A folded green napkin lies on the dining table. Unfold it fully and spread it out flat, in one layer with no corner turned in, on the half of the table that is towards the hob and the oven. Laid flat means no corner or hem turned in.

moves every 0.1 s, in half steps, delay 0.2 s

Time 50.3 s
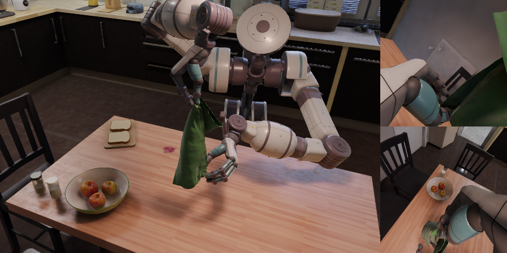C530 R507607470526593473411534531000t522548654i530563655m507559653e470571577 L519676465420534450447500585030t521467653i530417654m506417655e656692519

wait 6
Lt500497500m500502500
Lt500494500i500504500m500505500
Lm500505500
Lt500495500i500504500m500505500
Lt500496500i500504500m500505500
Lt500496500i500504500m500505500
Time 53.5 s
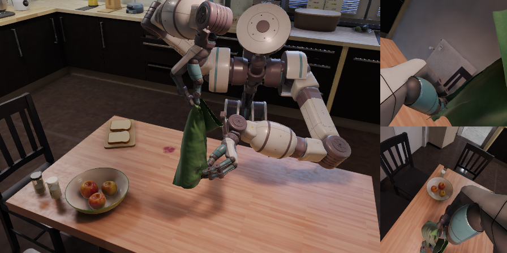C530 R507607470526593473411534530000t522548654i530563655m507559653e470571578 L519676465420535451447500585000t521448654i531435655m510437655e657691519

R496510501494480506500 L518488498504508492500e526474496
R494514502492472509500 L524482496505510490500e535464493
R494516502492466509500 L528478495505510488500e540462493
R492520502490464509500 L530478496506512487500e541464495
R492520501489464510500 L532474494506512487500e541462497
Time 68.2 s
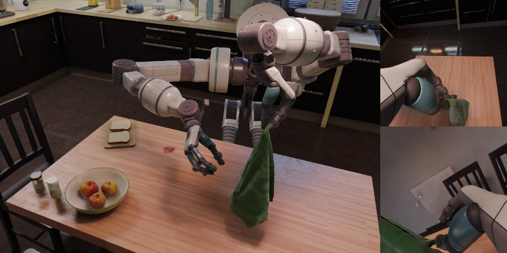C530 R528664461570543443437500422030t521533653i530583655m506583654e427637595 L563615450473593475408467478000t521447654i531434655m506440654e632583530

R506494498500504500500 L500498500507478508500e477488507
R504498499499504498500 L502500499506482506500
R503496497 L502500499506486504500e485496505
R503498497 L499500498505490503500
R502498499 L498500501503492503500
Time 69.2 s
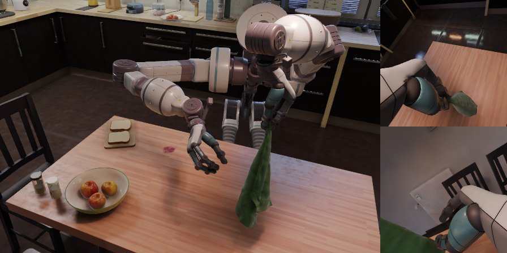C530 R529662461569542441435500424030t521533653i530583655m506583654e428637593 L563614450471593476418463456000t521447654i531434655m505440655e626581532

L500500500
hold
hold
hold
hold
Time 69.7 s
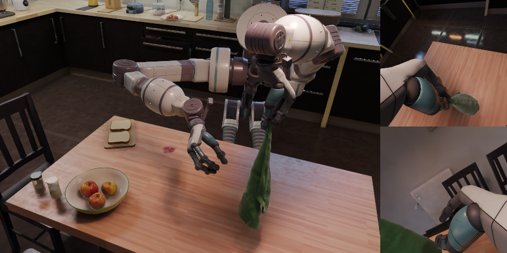C530 R529662461569542441435500424030t521533653i530583655m506583654e428637593 L563614450471593476418463456000t521447654i531434655m505440655e626581532

hold
hold
hold
hold
hold
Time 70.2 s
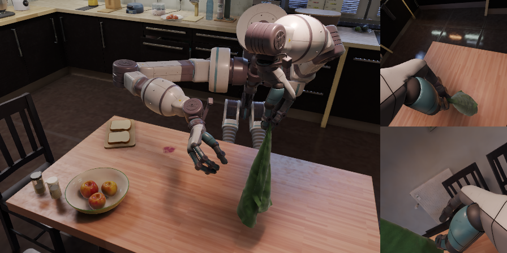C530 R529662461569542441435500424030t521533653i530583655m506583654e428637593 L563614450471593476418463456000t521447654i531434655m505440655e626581532

hold
hold
hold
hold
hold
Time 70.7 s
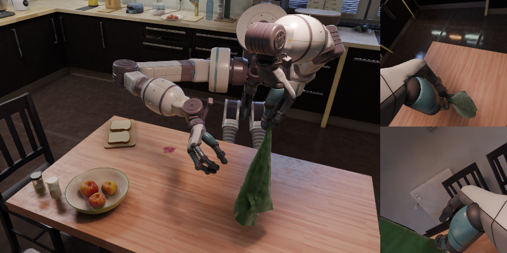C530 R529662461569542441435500424030t521533653i530583655m506583654e428637593 L563614450471593476418463456000t522447654i531434655m505440655e626581532

hold
hold
hold
hold
hold
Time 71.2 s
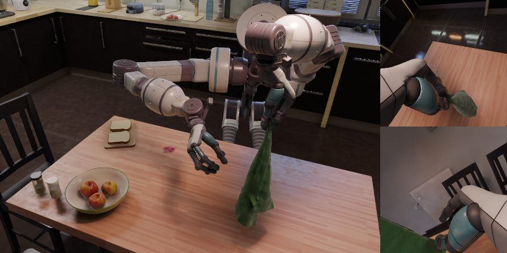C530 R529662461569542441435500424030t521533653i530583655m506583654e428637593 L563614450471593476418463456000t522447654i531434655m505440654e626581532

hold
hold
hold
hold
hold
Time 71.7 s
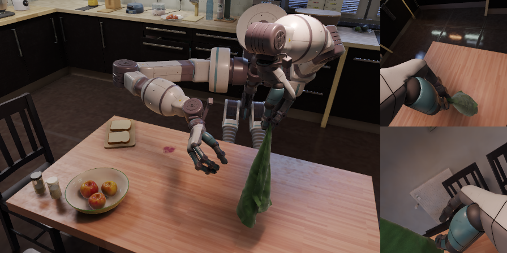C530 R529662461569542441435500424030t521533653i530583655m506583654e428637593 L563614450471593476418463456000t522447654i531434655m505440655e626581532

hold
hold
hold
hold
hold
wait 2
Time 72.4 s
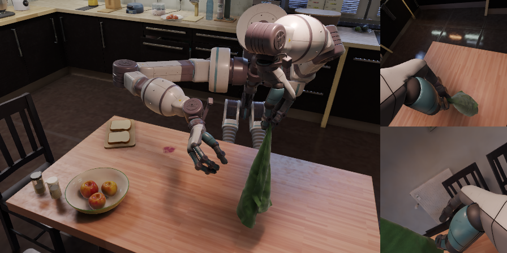C530 R529662461569542441435500424030t521533653i530583655m506583654e428637593 L563614450471593476418463456000t522447654i531434655m505440655e626581532

hold
hold
hold
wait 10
R499502492500496500500
R500504481500490500500
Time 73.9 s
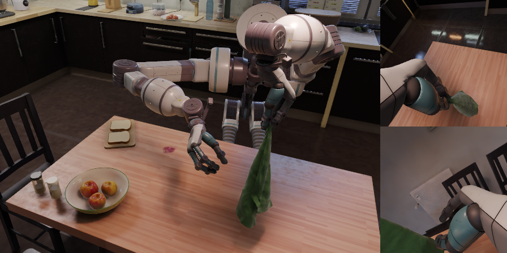C530 R529662461569542441435500424030t521533653i530583655m506583654e428637593 L563614450471593476418463456000t522447654i531434655m505440655e626581532

R500508466497482499500
R500510454497474497500
R500514443499468496500
R503514438499464496500
R509510443499464496500
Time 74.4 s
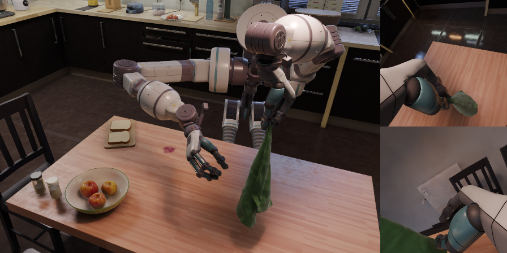C530 R530664452579541453449500414030t521533653i530583655m506583654e429635589 L563614450471593476418463456000t522447654i531434655m505440655e626581532

R513510450499468496500
R517506448497472497500
R523508442497472497500
R530510438499470496500e602412406
R543512438499470498500
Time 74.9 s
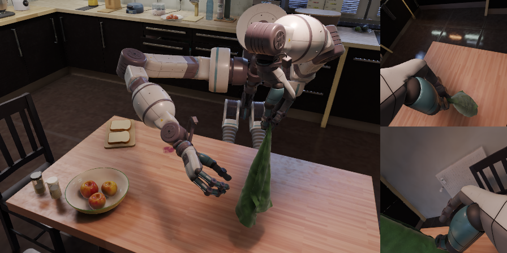C530 R534666439590537477475500403030t521533653i530583655m506584654e443614574 L563614450471593476418463456000t522447654i531434655m505440655e626581532

R547516445499472498500e584492414
R543510459499478498500e557514437
R529510474501486497500e534522457
R515502487499494498500
L499498503
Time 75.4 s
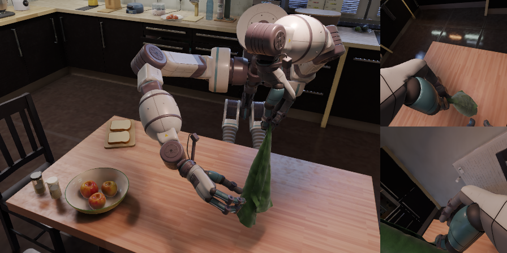C530 R544669428594535497497500400030t521533653i530583655m506584654e462610555 L563614449471593476418463456000t522447654i531434655m505440655e626581532

R500498500500500500500
hold
hold
R500502500 L502500499
L500500500
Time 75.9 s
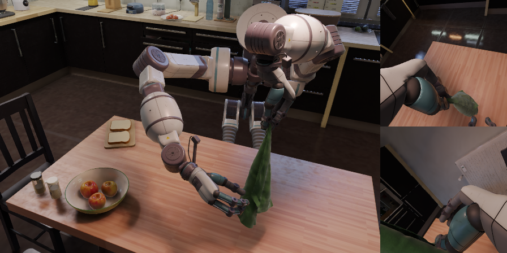C530 R545669427594534498498500400030t521533653i530583655m506584654e463610554 L563614450471593476418463456000t522447654i531434655m505440655e626580532

hold
R501498502
R506494504
R511488507
R517482513
R519480519
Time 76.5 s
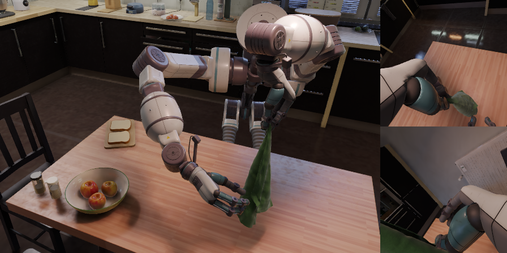C530 R546668428594534498498500400030t521533653i530583655m506584654e463609555 L563614449471593476418463456000t522447654i531434655m505440655e626581532

R518484524
R516490529
R512494532
R512496532
R511500528
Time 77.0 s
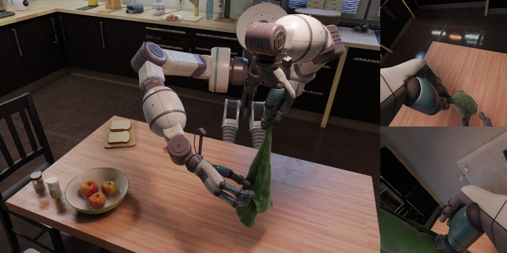C530 R550665433594535498498500400030t521533653i530583655m506584654e461607558 L563614450471593476418463456000t522447654i531434655m505440655e626581532

R507500523
R504500513
hold
hold
hold
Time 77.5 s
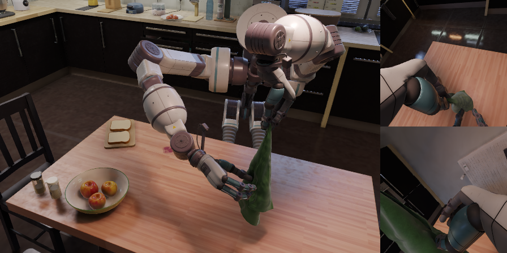C530 R552665439594534498498500400030t521533653i530583655m506584654e457606562 L563614450471593476418463456000t522447654i531434655m505440655e626581532

hold
hold
hold
hold
hold
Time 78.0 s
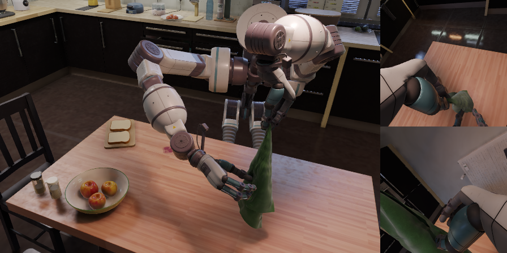C530 R552665439594534498498500400030t521533653i530583655m506584654e457606562 L563614450471593476418463456000t522447654i531434655m505440655e626581532

hold
hold
hold
hold
hold
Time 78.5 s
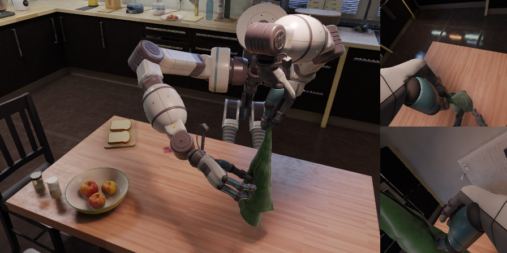C530 R552665439594534498498500400030t521533653i530583655m506584654e457606562 L563614450471593476418463456000t522447654i531434655m505440655e626581532

hold
hold
hold
hold
hold
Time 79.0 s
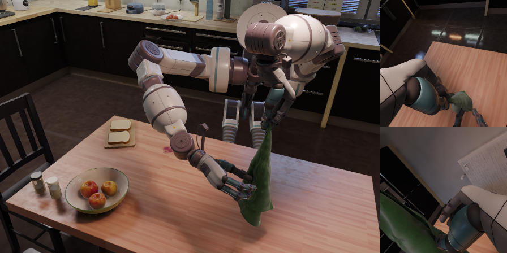C530 R552665439594534498498500400030t521533653i530583655m506584654e457606562 L563614450471593476418463456000t522447654i531434655m505440655e626581532

hold
hold
hold
hold
hold
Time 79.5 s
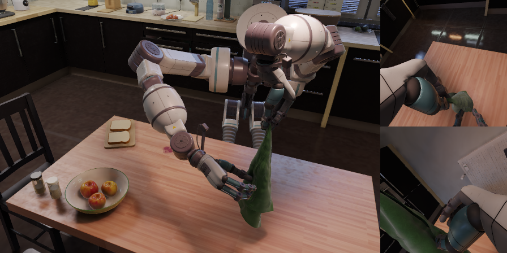C530 R552665439594534498498500400030t521533653i530583655m506584654e457606562 L563614450471593476418463456000t522447654i531434655m505440655e626581532

hold
hold
hold
R490500503
R481500506
R474500511
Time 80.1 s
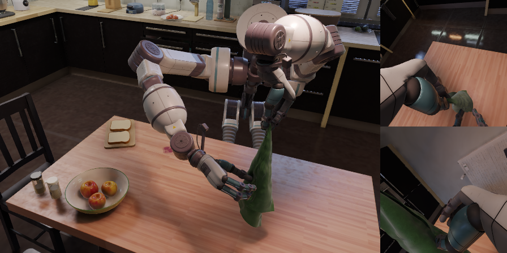C530 R552665439594534498498500400030t521533653i530583655m506584654e457606562 L563614450471593476418463456000t522447654i531434655m505440655e626581532

R476500510
R485500505500498500500
R496500501
hold
hold
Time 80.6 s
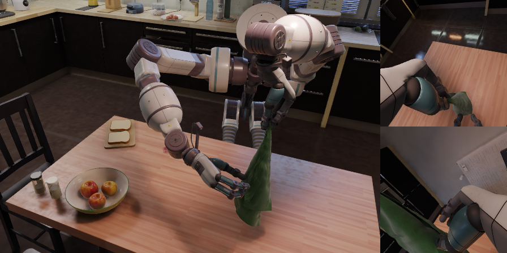C530 R547665441594534499499500400030t521533653i530583655m506584654e455606564 L563614450471593476418463456000t522447654i531434655m505440655e626581532

hold
hold
hold
hold
hold
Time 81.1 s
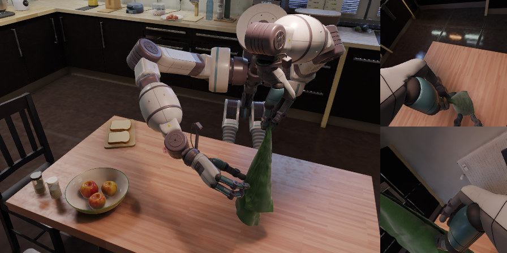C530 R547665441594535499499500400030t521533653i530583655m506584654e455605564 L563614450471593476418463456000t522447654i531434655m505440655e626581532

hold
hold
hold
hold
hold
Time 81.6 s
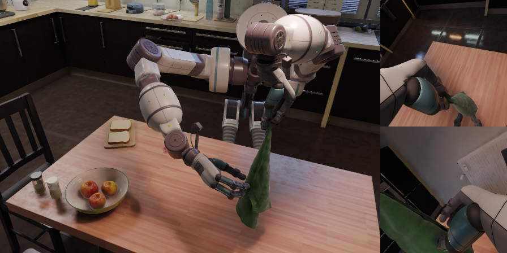C530 R547665441594535499499500400030t521533653i530583655m506584654e455605564 L563614450471593476418463456000t522447654i531434655m505440655e626581532

hold
hold
hold
hold
hold
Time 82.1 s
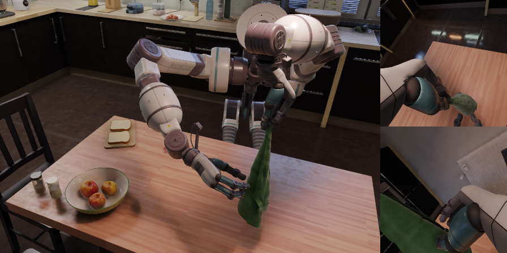C530 R547665441594535499499500400030t521533653i530583655m506584654e455605564 L563614450471593476418463456000t522447654i531434655m505440655e626581532

hold
hold
hold
hold
hold
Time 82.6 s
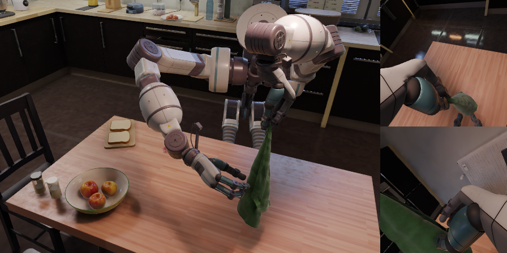C530 R547665441594535499499500400030t521533653i530583655m506584654e455605564 L563614450471593476418463456000t522447654i531434655m505440655e626581532

hold
hold
hold
hold
R499500498
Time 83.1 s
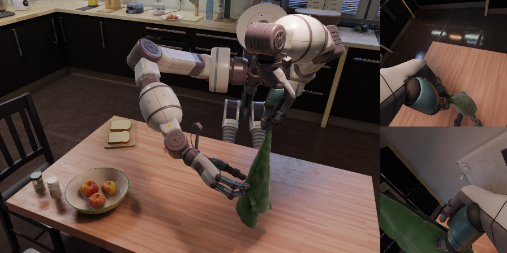C530 R547665441594535499499500400030t521533653i530583655m506584654e455605564 L563614450471593476418463456000t522447654i531434655m505440655e626581532

R499500490
R498500480
R498502469
R502502466499502498500
R513502477
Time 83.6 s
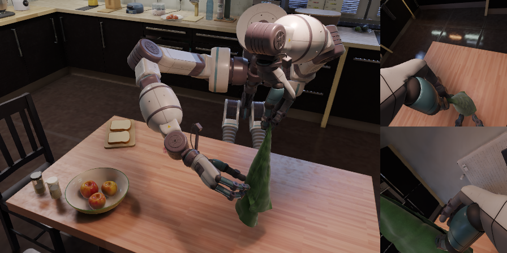C530 R547665438594534499499500400030t521533653i530583655m506584654e458606561 L563614450471593476418463456000t522447654i531434655m505440655e626581532

R524500496
R530500515500500500500
R531498524
R532500521
R533504517
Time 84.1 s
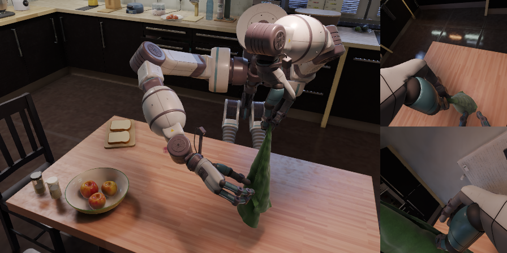C530 R551665436594534498498500400030t521533653i530583655m506584654e459607560 L563614449471593476418463456000t522447654i531434655m505440655e626581532

R532504508
R526502502
R517500501
hold
hold
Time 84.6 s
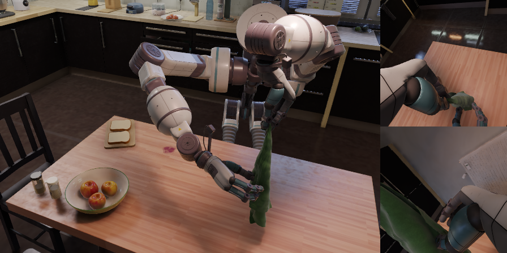C530 R559666439594534498498500400030t521533653i530583655m506584654e459608559 L563614449471593476418463456000t522447654i531434655m505440655e626581532

hold
hold
hold
R502500499
hold
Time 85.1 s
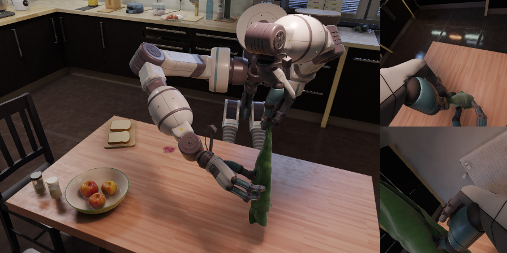C530 R559666439594534498498500400030t521533653i530583655m506584654e459608559 L563614450471593476418463456000t522447654i531434655m505440655e626581532

hold
hold
hold
hold
hold
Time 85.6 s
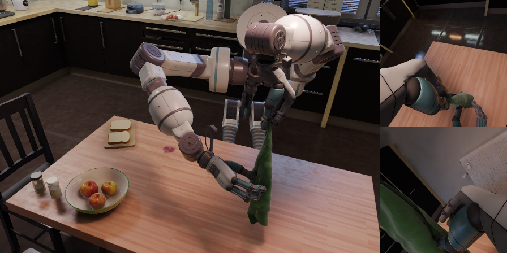C530 R559666439594534498498500400030t521533653i530583655m506584654e459608559 L563614450471593476418463456000t522447654i531434655m505440655e626581532

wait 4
R498502492500502500500
R496504482500504500500
R496506474500506500500
R495508470500506500500
R492510469501508502500
R493512471501508502500
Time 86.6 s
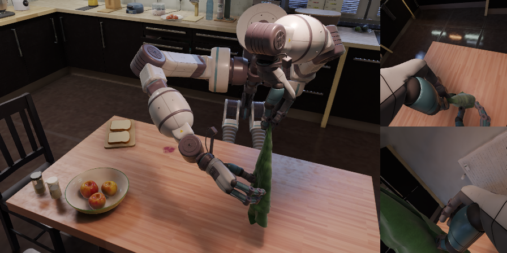C530 R558667434594534495495500400030t521533653i530583655m506584654e460610557 L563614450471593476418463456000t522447654i531434655m505440655e626581532

R493514473500508500500
R494516475500508500500
R493516477500508500500
R494514481500508500500
R497510490
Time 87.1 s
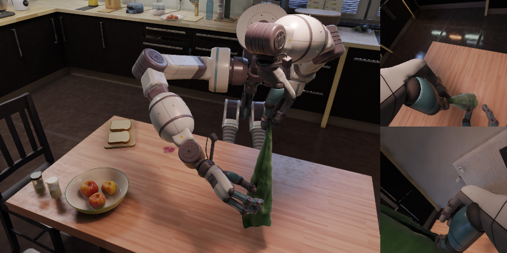C530 R557670427593535489489500401030t521533653i530583655m506584654e462613554 L563614449471593476418463456000t522447654i531434655m505440655e626581532

hold
hold
hold
hold
hold
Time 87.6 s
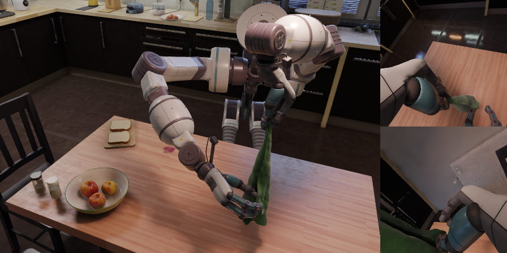C530 R556671426593534487487500401030t521533653i530583655m506584654e461616554 L563614450471593476418463456000t522447654i531434655m505440655e626581532

hold
hold
hold
hold
hold
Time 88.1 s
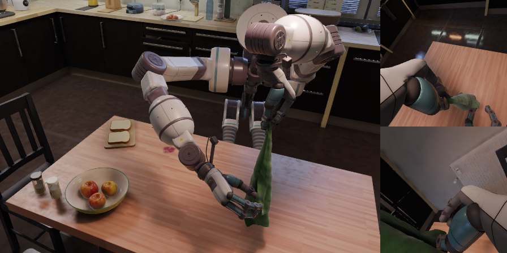C530 R556671426593534487487500401030t521533653i530583655m506584654e461616554 L563614450471593476418463456000t522447654i531434655m505440655e626581532

hold
hold
hold
hold
hold
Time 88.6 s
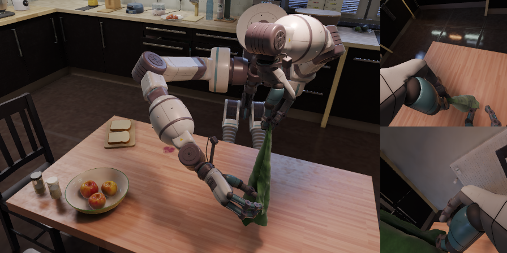C530 R556671426593534487487500401030t521533653i530583655m506584654e461616554 L563614450471593476418463456000t522447654i531434655m505440655e626581532

hold
hold
hold
hold
hold
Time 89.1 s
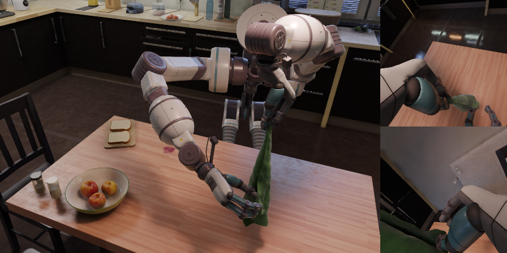C530 R556671426593534487487500401030t521533653i530583655m506584654e461616554 L563614450471593476418463456000t522447654i531434655m505440655e626581532

hold
hold
R502510499500502500500
R503518497500506500500
R505526496499506498500
R503526495499506498500
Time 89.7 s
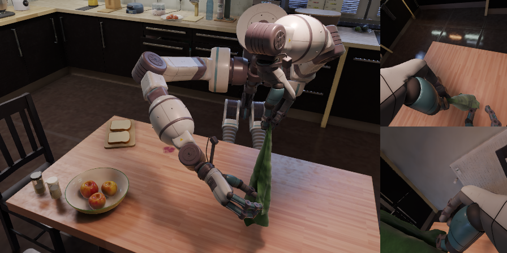C530 R556672426593535487486500401030t521533653i530583655m506584654e460618554 L563614450471593476418463456000t522447654i531434655m505440655e626581532

R502528493500506500500
R502526493500506500500
R504524492500504500500
R502522493500504500500
R503512495
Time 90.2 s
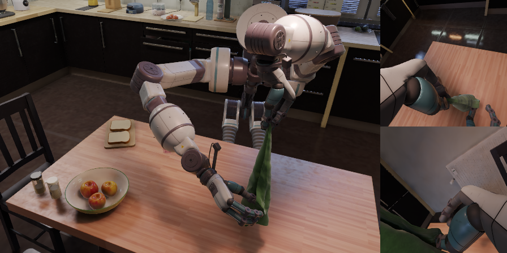C530 R557679424592534482481500402030t521533653i530583655m506584654e458629553 L563614450471593476418463456000t522447654i531434655m505440655e626581532

R499506498
hold
hold
hold
hold
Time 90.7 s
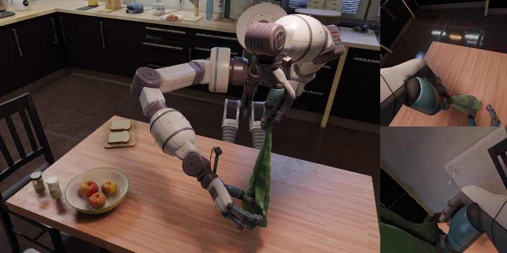C530 R558681423592534481479500402030t521533653i530583655m506584654e457632553 L563614450471593476418463456000t522447654i531434655m505440655e626581532

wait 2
R501500504t500503500i500496500m500497500
R502500506t500505500i500495500m500496500
R502500506i500494500m500496500
R502498506t500504501i500494500m500496501
R504500505i500494500m500496501
